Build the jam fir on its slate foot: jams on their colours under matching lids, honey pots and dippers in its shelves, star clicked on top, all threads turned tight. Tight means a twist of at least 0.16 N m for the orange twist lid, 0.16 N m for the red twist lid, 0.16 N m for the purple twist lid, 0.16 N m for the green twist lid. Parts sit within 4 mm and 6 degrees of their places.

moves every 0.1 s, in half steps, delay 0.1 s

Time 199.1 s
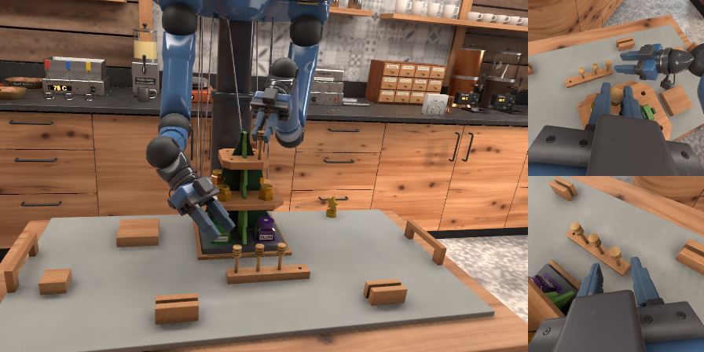C520 R486609445567562459447500415042e436577548 L501563485478563425404500528030e526582584

hold
hold
hold
hold
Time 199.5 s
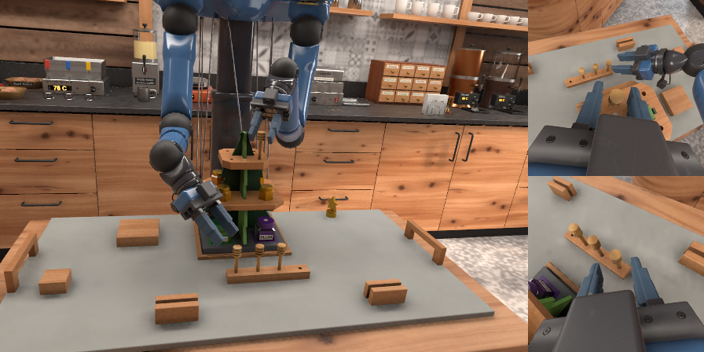C520 R487610445567562459447500415042e436576548 L501563485478563425404500528037e526582584

hold
hold
R500500500 L501500501
R501502499
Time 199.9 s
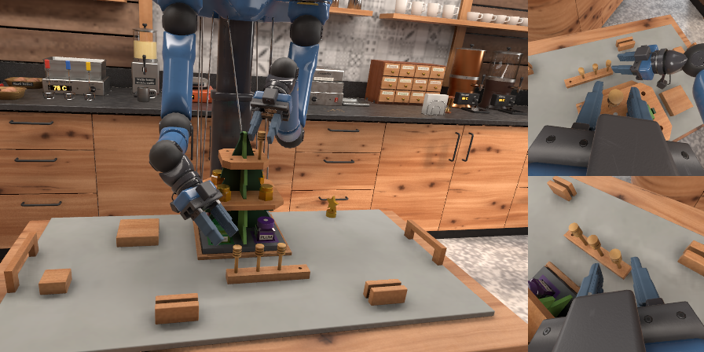C520 R487610445567562459447500415042e436576548 L501563485478563425404500528037e526582584

R513510493
R524520487
R529524484
R529524484
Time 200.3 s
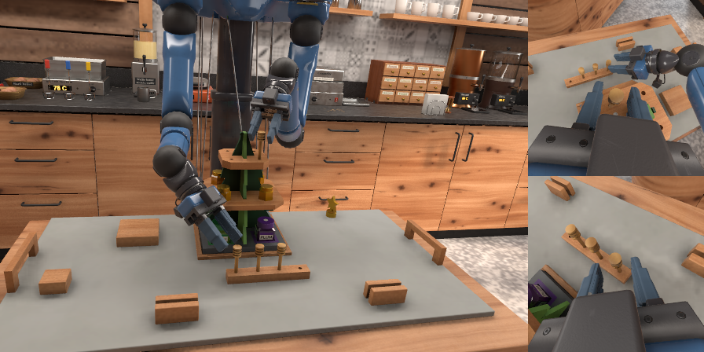C520 R491613442567562459447500415042e438574545 L501563485478563425404500528037e526582584

R522520488
R515512490
R507506496
hold
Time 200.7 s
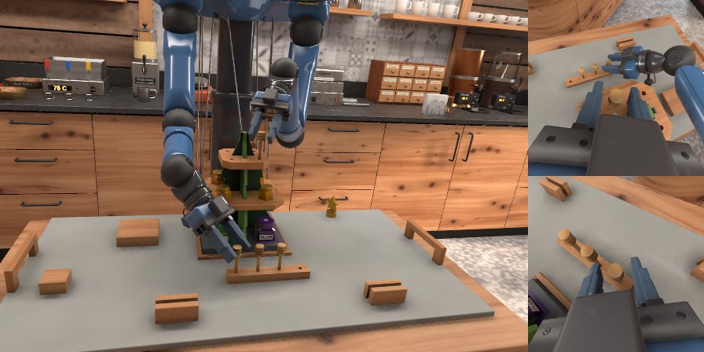C520 R495617440567562459447500415042e440572542 L501563485478563425404500528037e526582584

hold
R500498500500500500460
R500500500500500500460
R500500500500500500460
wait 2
